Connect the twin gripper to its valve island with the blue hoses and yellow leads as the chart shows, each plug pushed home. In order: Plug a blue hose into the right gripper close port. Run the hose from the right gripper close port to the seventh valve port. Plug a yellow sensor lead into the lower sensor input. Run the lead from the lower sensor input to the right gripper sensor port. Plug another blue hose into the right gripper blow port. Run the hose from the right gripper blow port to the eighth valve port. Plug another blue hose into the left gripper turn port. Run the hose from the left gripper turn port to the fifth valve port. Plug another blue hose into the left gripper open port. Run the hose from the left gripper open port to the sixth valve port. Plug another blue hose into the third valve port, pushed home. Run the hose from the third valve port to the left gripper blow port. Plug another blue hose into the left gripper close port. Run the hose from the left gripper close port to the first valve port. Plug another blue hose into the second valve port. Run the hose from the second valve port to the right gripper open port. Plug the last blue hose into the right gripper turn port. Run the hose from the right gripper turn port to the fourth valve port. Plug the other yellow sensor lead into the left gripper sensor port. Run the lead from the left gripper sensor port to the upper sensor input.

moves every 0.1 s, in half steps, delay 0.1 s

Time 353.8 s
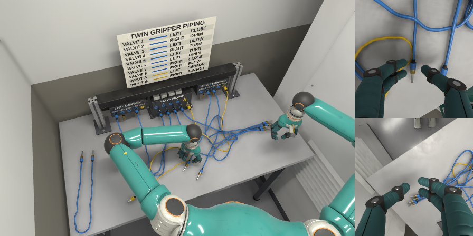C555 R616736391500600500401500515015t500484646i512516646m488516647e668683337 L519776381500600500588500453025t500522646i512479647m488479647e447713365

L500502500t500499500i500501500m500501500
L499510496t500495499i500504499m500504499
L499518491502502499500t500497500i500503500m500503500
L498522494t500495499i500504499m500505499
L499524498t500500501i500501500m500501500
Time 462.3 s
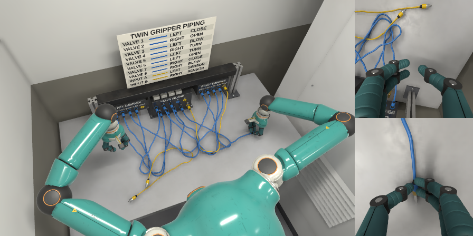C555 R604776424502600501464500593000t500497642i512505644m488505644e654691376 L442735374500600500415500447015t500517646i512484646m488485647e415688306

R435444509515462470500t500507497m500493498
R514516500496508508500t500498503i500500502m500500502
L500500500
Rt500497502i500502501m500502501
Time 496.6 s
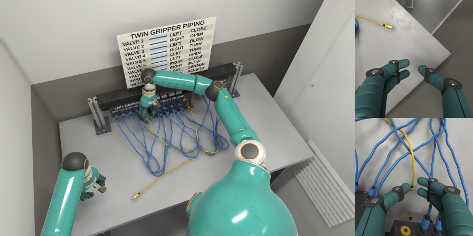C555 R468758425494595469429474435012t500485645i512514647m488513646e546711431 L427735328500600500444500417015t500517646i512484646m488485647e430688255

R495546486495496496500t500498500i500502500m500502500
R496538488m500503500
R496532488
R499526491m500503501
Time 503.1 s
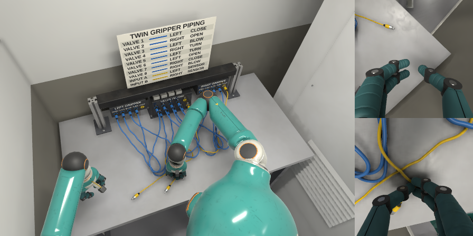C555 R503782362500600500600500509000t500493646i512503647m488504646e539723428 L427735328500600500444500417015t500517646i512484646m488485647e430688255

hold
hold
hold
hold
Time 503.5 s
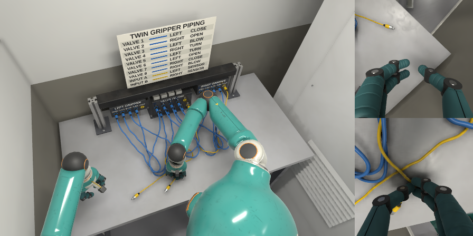C555 R503782362500600500600500509000t500493646i512503647m488504646e539723428 L427735328500600500444500417015t500517646i512484646m488485647e430688255

Rt500520489i500485492m500486493
Rt500510494i500495496m500495496
Rt500496498i500507499m500507499
Rt500490500i500512500m500512500
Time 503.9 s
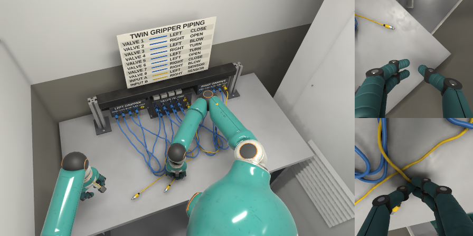C555 R503782362500600500600500509000t500493646i512504647m488504646e539723428 L427735328500600500444500417015t500517646i512484646m488485647e430688255

Rt500489501i500513501m500513501
Rt500490501i500511501m500510501
Rt500497500i500504500m500503500
Ri500501500
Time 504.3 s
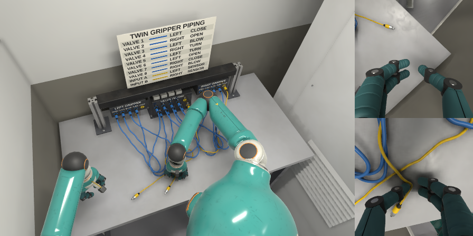C555 R503782362500600500600500509016t500483645i512516647m488516646e539723428 L427735328500600500444500417015t500517646i512484646m488485647e430688255

Rt500496500i500504500m500504500
R500496500t500496500
R500490500i500503500
R500484500
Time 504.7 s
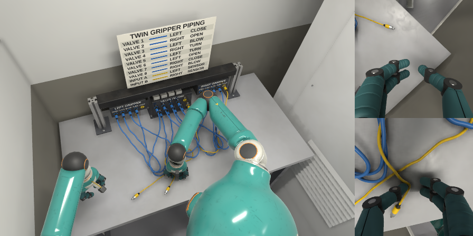C555 R503781362500600500600500509024t500479645i512520647m488520646e539723428 L427735328500600500444500417015t500517646i512484646m488485647e430688255

R498482497500504500500
R495480489500514500500
R485480476500528500500e467486484
R475488459502542499500
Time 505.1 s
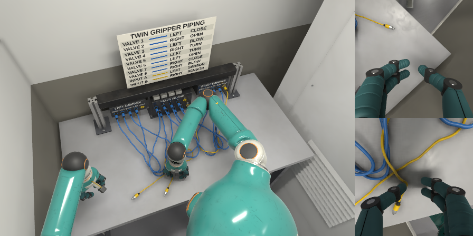C555 R503778361500600500600500504026t500478645i512521647m488521646e538721428 L427735328500600500444500417015t500517646i512484646m488485647e430688255

R473496448502550499500
R473502448500554500500
R479504461500542500500
R490502483500520500500
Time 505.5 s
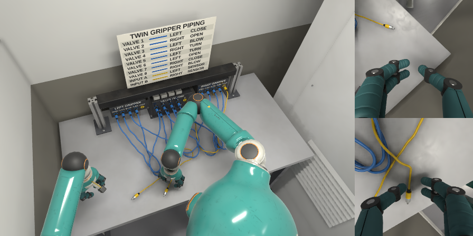C555 R497776351501600500595499469026t500478645i512521647m488521646e525721420 L427735328500600500444500417015t500517646i512484646m488485647e430688255

hold
R500500500
hold
R497502495t500507500i500495500m500493500
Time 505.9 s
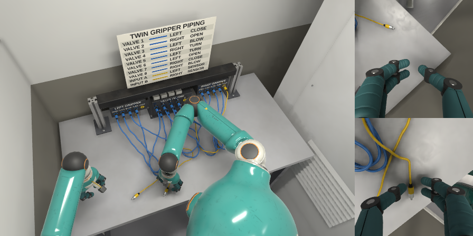C555 R496776349501600500592499461026t500478645i512521647m488521646e523722418 L427735328500600500444500417015t500517646i512484646m488485647e430688255

R489504491500502503500t500510500m500490500
R484506487t500505500i500495500m500495500
R482508486t500504500i500495500m500495500
R485508486i500495500
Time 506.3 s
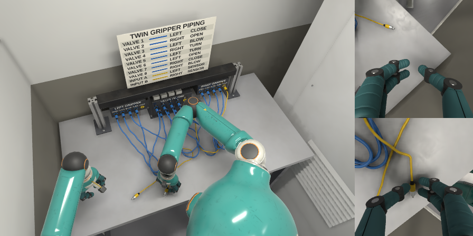C555 R494777347500600500592500460013t500485645i512516647m488514647e521723417 L427735328500600500444500417015t500517646i512484646m488485647e430688255

Rt500506498i500496499m500495499
Rt500501500i500498500m500499500
Rt500505498i500496498m500496498
Rt500500501i500499500m500498500
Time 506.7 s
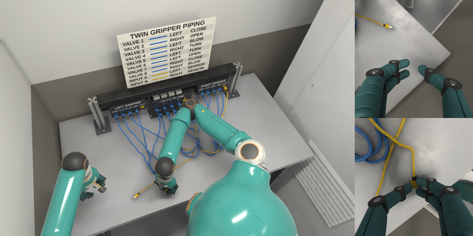C555 R492778345500600500592500460005t500489645i512512646m488510646e519723415 L427735328500600500444500417015t500517646i512484646m488485647e430688255

Rt500503501i500496501m500496501
hold
Rt500504500i500496500m500496500
Rt500503499i500497499m500497499
Rt500513494i500489495m500489495
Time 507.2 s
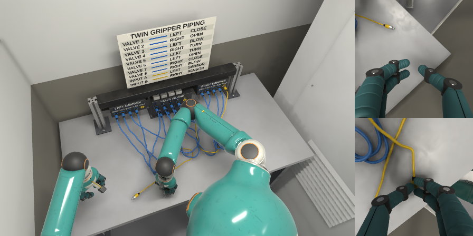C555 R492778345500600500592500460000t500493645i512507647m488506647e519723415 L427735328500600500444500417015t500517646i512484646m488485647e430688255

R500504500t500521487i500482491m500483491
R500506500t500524485i500481490m500480489
R500508500t500516490i500488493m500487493
R500508500t500503498i500498498m500498498
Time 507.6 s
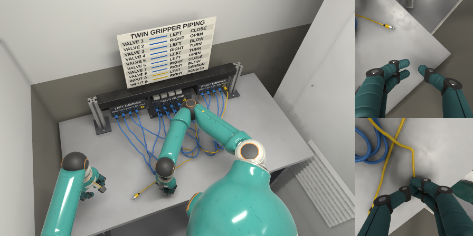C555 R492779345500600500592500460000t500499642i512502644m488501645e519724415 L427735328500600500444500417015t500517646i512484646m488485647e430688255

R500510500t500487503i500512502m500512502
R500512500t500491503i500507502m500508502
R500514500t500485502i500513502m500516503
R502516499t500490501i500509501m500519505
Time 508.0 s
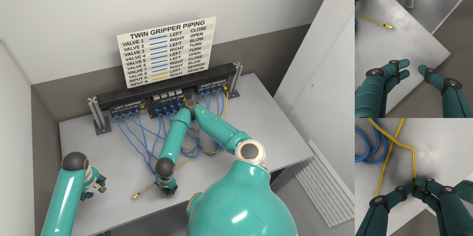C555 R492780345499600500592501460002t500488645i512511646m488502642e520725415 L427735328500600500444500417015t500517646i512484646m488485647e430688255

Rm500522506
Rm500524507
Rm500526509
Rm500527509
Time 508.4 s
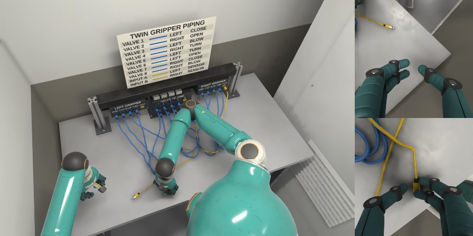C555 R492781345499600500592501460015t500481645i512517647m488509641e520725415 L427735328500600500444500417015t500517646i512484646m488485647e430688255

R503512500m500527509
Rt500501500i500499500
R510516500500498497500t500502499m500513506
R518524502502494496500t500506498i500495498m500506504
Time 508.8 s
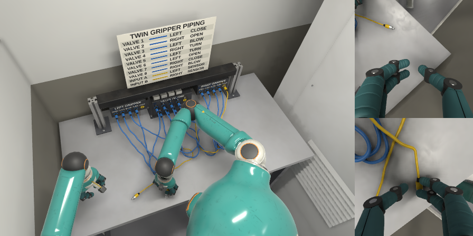C555 R492780345499600499592501460015t500482645i512518647m488510642e520725416 L427735328500600500444500417015t500517646i512484646m488485647e430688255

R521528502502494496500t500510496i500492497m500503503
R513528505t500510497i500492498m500505505
R507526507t500506498
Rt500502500i500499500m500512509
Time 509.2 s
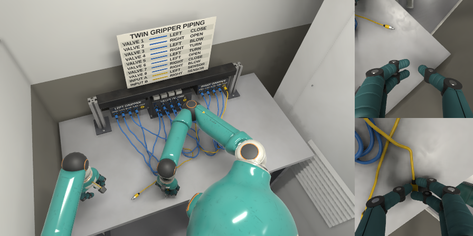C555 R494782345499600499593500463000t500489643i512510645m488500636e521726416 L427735328500600500444500417015t500517646i512484646m488485647e430688255

Rt500499501i500502501m500515510
Rm500515510
hold
Rt500501500i500499500m500514510
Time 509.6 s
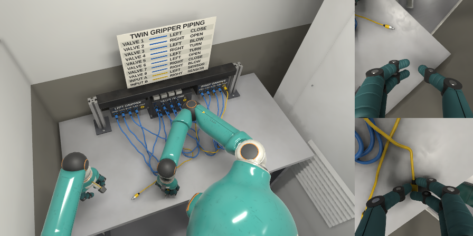C555 R494782345499600499593500463001t500488644i512512645m488500636e521726416 L427735328500600500444500417015t500517646i512484646m488485647e430688255

hold
hold
R505520507
R506516505t500503499
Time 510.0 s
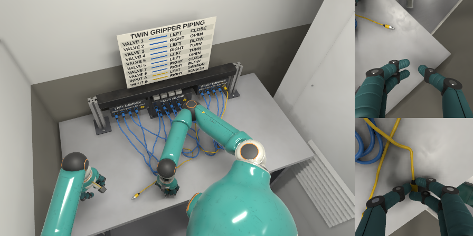C555 R493782345499600499593500463001t500487644i512511645m488498635e521726416 L427735328500600500444500417015t500517646i512484646m488485647e430688255

Rm500515510
hold
hold
R506512505
R506506505t500499500i500503500m500517510
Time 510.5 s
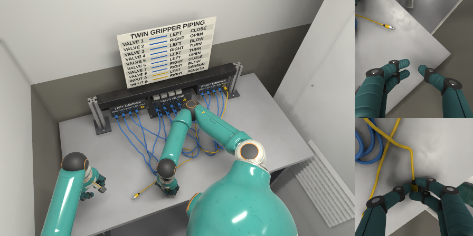C555 R493782345499600499593500463000t500487644i512511645m488499635e520726416 L427735328500600500444500417015t500517646i512484646m488485647e430688255

R506500505t500493501i500508501m500521511
R505496504t500490501i500510501m500521509
R504494502t500492501m500520508
R501496502502498499500m500520508
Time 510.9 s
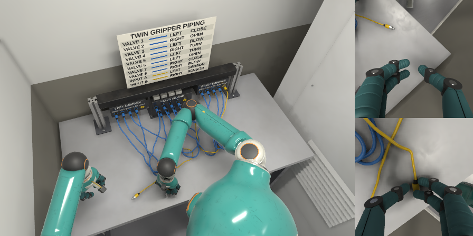C555 R494780345500600500593500462013t500482645i512517646m488507641e520725416 L427735328500600500444500417015t500517646i512484646m488485647e430688255

R501498502m500515505
Rm500502500
Rm500497499
Rm500495499
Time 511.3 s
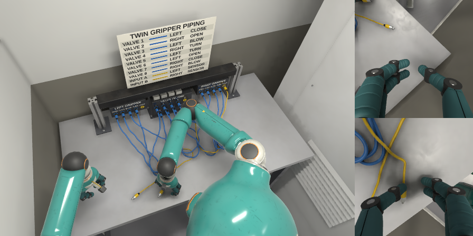C555 R494780345500600500593500463028t500478645i512521646m488526648e520724416 L427735328499600500444500417015t500517646i512484646m488485647e430688255

R500500500
R500492500
R497486500500504500500
R485486496500516500500
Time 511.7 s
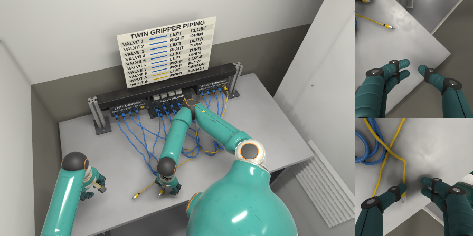C555 R494778345500600500593500463026t500478645i512521646m488521647e520724416 L427735328500600500444500417015t500517646i512484646m488485647e430688255

R470492492500526500500
R463498489500520500500
R466502490
R481504494
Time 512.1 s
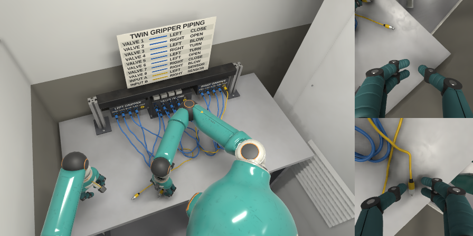C555 R488777344501600500587499451026t500478645i512521646m488521647e517723414 L427735328500600500444500417015t500517646i512484646m488485647e430688255

R493502497
hold
hold
R501506502500498503500t500503500i500497500m500498500
R503514505t500503499i500498499m500497499
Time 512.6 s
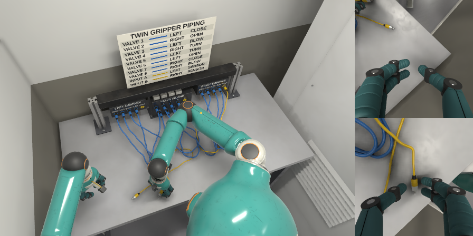C555 R486777343500600500587500451026t500478645i512521646m488521647e516723412 L427735328500600500444500417015t500517646i512484646m488485647e430688255

R502520503500498500500t500502500i500498500m500498500
R501522502500498500500t500503499i500498499m500496499
R500522500t500500501i500499501m500500501
R500518500t500503499i500498500m500497499
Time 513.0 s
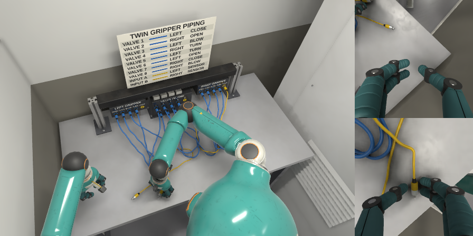C555 R487781344499600500588501452020t500481645i512519646m488518646e517726413 L427735328500600500444500417015t500517646i512484646m488485647e430688255

R500512500t500499501i500500501m500501501
Rm500501501
Rt500503501i500496501m500497501
Rm500496501
Rt500504500i500495500
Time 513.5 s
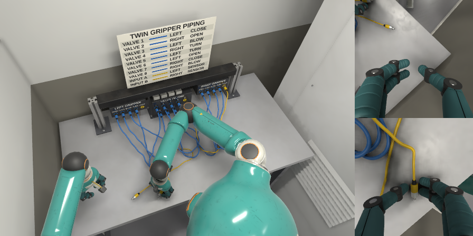C555 R487782344499600500588501452017t500482645i512517647m488516647e517726413 L427735328500600500444500417015t500517646i512484646m488485647e430688255

Rt500505500i500495500m500495500
Rt500505500i500495500m500495500
Rt500505500i500495500m500495500
Rt500499500i500495500m500500499
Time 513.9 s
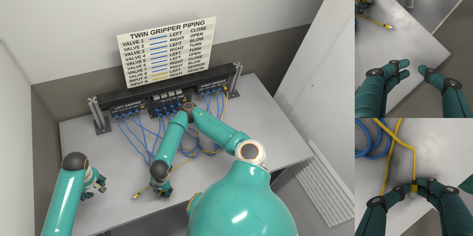C555 R487782344499600500588501452009t500486646i512512647m488513647e517726413 L427735328500600500444500417015t500517646i512484646m488485647e430688255

Rt500504498i500498499m500497499
Rt500509496i500495497m500493497
Rt500514494i500492496m500490496
Rm500490496
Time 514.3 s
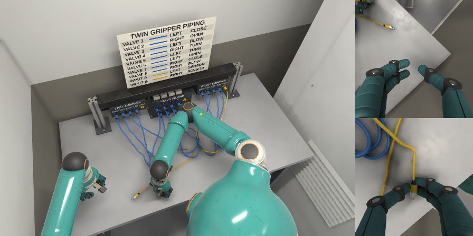C555 R487782344499600500588501452008t500486645i512511646m488512646e517726413 L427735328500600500444500417015t500517646i512484646m488485647e430688255

R501508502t500514494i500490496m500489496
R501504502t500514494
R501502502
Rm500489496
hold
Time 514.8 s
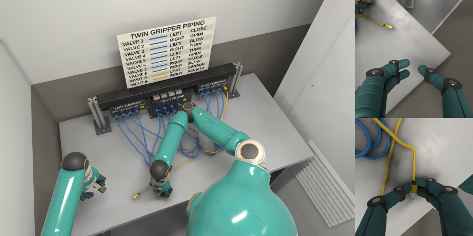C555 R487782344499600500588501452006t500487645i512510646m488512646e517726413 L427735328500600500444500417015t500517646i512484646m488485647e430688255

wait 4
R500500500
R500496500
R500490500
R500482500
R501468504497502502500
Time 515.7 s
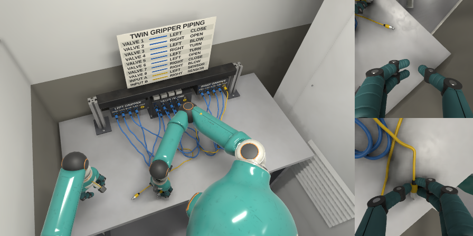C555 R487781344499600500588501452006t500488645i512510646m488512646e517725413 L427735328500600500444500417015t500517646i512484646m488485647e430688255

R498454511493506505500
R495442531481520511500
R489436550468536520500
R488440563467546526500
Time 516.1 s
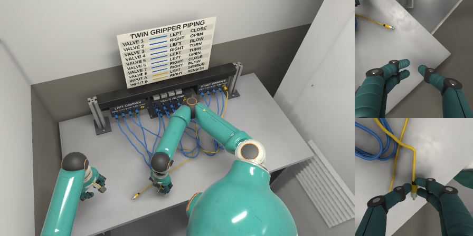C555 R486772347494600493584501446006t500488645i512510646m488512646e522722418 L427735328500600500444500417015t500517646i512484646m488485647e430688255

R485446569472552527500
R482458572481558521500
R482470574487560516500
R482478574493562515500
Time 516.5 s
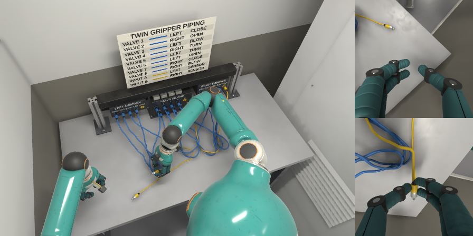C555 R482760361470593480557500418006t500488645i512510646m488512646e545719431 L427735328500600500444500417015t500517646i512484646m488485647e430688255

R481482573496562512500e546480514
R479482571496562512500
R481484570499562513500
R481484570501562512500
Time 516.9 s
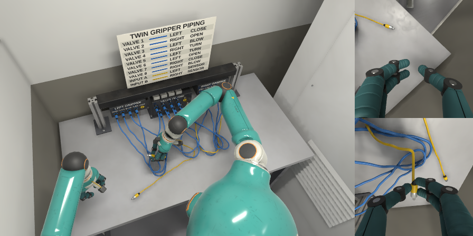C555 R477755380453588496508500400006t500488645i512510646m488512646e557715434 L427735328500600500444500417015t500517646i512484646m488485647e430688255

R480484568503560510500
R479482571503562508500
R478482572502562506500
R476480576502562503500
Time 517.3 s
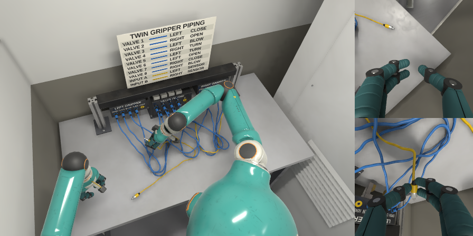C555 R473751393450585516469500405006t500488645i512510646m488512646e557714434 L427735328500600500444500417015t500517646i512484646m488485647e430688255

R475480579500560500500
R474478580500558500500
R474480580502554499500
R476486581502546499500
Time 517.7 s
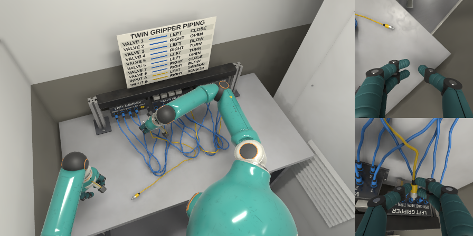C555 R468747411461585536430499428006t500488645i512510646m488512646e551713433 L427735328500600500444500417015t500517646i512484646m488485647e430688255

R478494577501538502500
R482506562501522502500
R486518542499508498500
R493518522485504493500
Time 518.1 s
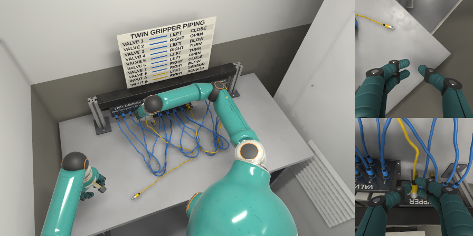C555 R464746427473585545413499450006t500488645i512510646m488512646e546712431 L427735328500600500444500417015t500517646i512484646m488485647e430688255

R500514507471506486500
R502514503460510482500
R502516503455512478500
R502514503454512476500
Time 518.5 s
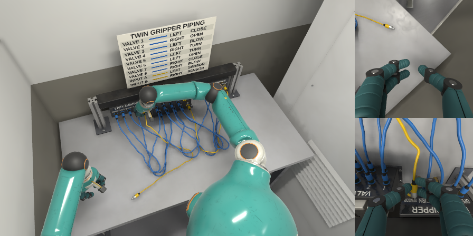C555 R463750430483594529411498455006t500488645i512510646m488512646e544714431 L427735328499600500444500417015t500517646i512484646m488485647e430688255

R502512503455512478500e468490486
R501506502471508486500e481486491
hold
hold
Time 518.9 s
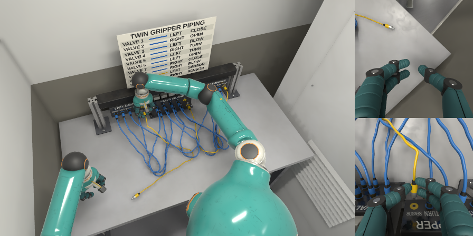C555 R464752430499600500407499463006t500488645i512510646m488512646e538713428 L427735328500600500444500417015t500517646i512484646m488485647e430688255

hold
hold
hold
R501502502
hold
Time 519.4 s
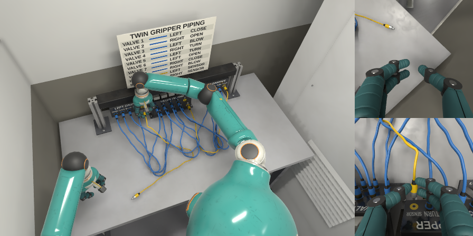C555 R464752430499600500407499463006t500488645i512510646m488512646e538713428 L427735328500600500444500417015t500517646i512484646m488485647e430688255

hold
hold
R497500507495498506500
R498500514492498513500
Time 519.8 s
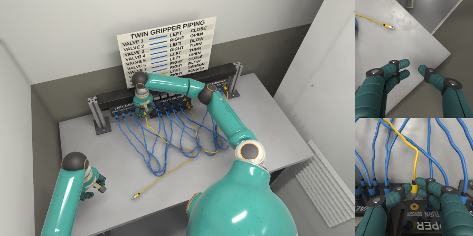C555 R464753430497600499407497462006t500488645i512510646m488512646e538713428 L427735328500600500444500417015t500517646i512484646m488485647e430688255

R497498517492498516500
R496500515492496516500
R495502513495498511500
R498504511498500504500
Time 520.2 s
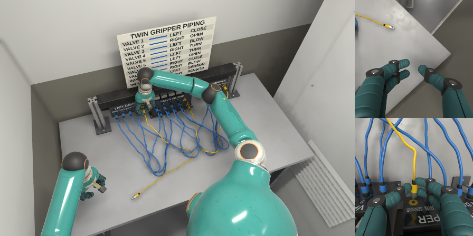C555 R463753434488599493409486461006t500488645i512510646m488512646e542714430 L427735328500600500444500417015t500517646i512484646m488485647e430688255

R497504510
R496506508
R496504508
hold
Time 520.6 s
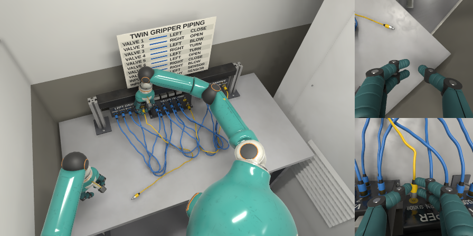C555 R462754435487599493409485461005t500488645i512509646m488512646e542715430 L427735328500600500444500417015t500517646i512484646m488485647e430688255

R499500506
hold
hold
R496498508t500516493i500489495m500486495
R495498513t500519491i500486494m500484493
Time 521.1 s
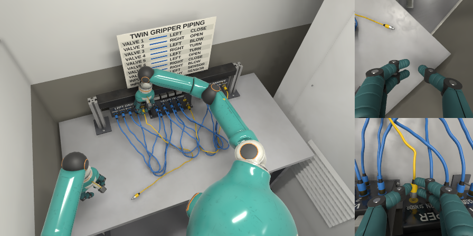C555 R462754436487599493409485461005t500488645i512509646m488512646e542715430 L427735328500600500444500417015t500517646i512484646m488485647e430688255

R496498515t500519490
R496500515t500515492i500489495m500487494
R496500515t500510496i500492497m500490496
R496500518t500503499i500496498m500495498
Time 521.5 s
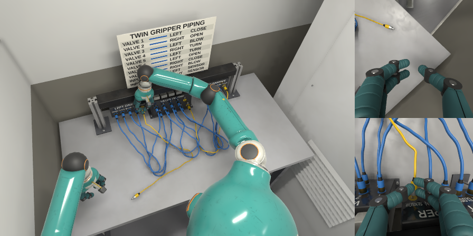C555 R462753436487599492409485461000t500493643i512507645m488510646e541714430 L427735328499600500444500417015t500517646i512484646m488485647e430688255

Rt500499501i500499500m500498500
hold
hold
Rt500501500i500497498m500496499
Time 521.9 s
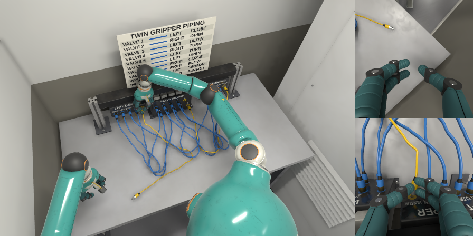C555 R461753436487599492409485460000t500493643i512509647m488510646e540714429 L427735328500600500444500417015t500517646i512484646m488485647e430688255

R499504516
R499502508t500498501i500499499m500499499
R500502500t500492502i500504500m500504500
R500502500t500489502i500508500m500507500
